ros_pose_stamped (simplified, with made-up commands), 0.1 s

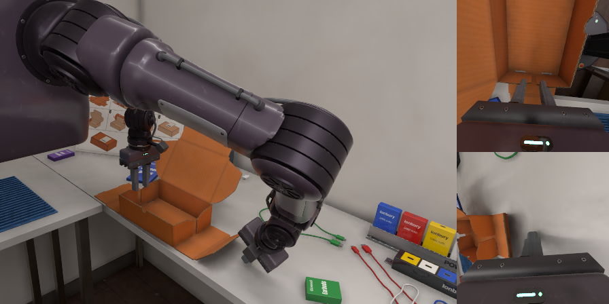R 425 -280 820, 25 54 -80, 0 -83 -56, 0. L 413 116 873, 0 0 -100, -100 -1 0, 28. Base. Camera -207 -679 1387, 74 57 -37, 63 -77 8
right_pose: {position: {x: 0.4253, y: -0.2796, z: 0.8204}, orientation: {x: -0.949, y: 0.036, z: -0.123, w: 0.288}}
right_gripper: {position: 0.0000}
left_pose: {position: {x: 0.4130, y: 0.1164, z: 0.8731}, orientation: {x: -0.710, y: 0.705, z: -0.001, w: 0.000}}
left_gripper: {position: 0.0277}
base: {forward: 0.0000, left: 0.0000, turn_left: 0.000}

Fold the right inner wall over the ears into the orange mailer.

right_pose: {position: {x: 0.4261, y: -0.2741, z: 0.8195}, orientation: {x: -0.948, y: 0.035, z: -0.125, w: 0.292}}
left_pose: {position: {x: 0.4128, y: 0.1175, z: 0.8649}, orientation: {x: -0.710, y: 0.705, z: 0.000, w: -0.001}}
left_gripper: {position: 0.0300}
base: {forward: 0.0001, left: 0.0002, turn_left: 0.000}
